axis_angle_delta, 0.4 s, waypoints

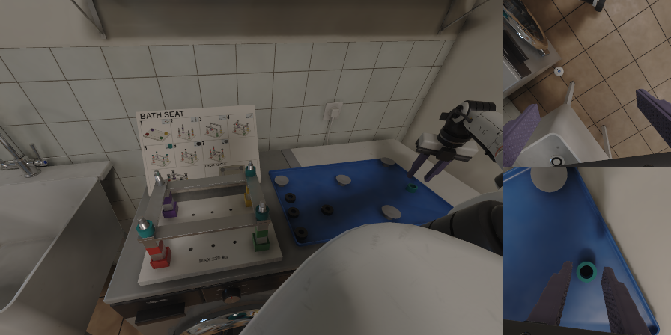R 78 -872 72, 7 -20 -98, -95 -31 -1, 40. L 400 240 286, 0 0 -100, -48 88 0, 128. Base. Head -46 37. Camera 131 -62 521, 56 -57 -60, -72 -70 0

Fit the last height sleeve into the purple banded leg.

right position: -0.1 0.2 -5.0; rotation: -0.50 0.40 -0.77 0.1
left position: 0.0 0.0 0.0
base: 0.0 0.0 0.0
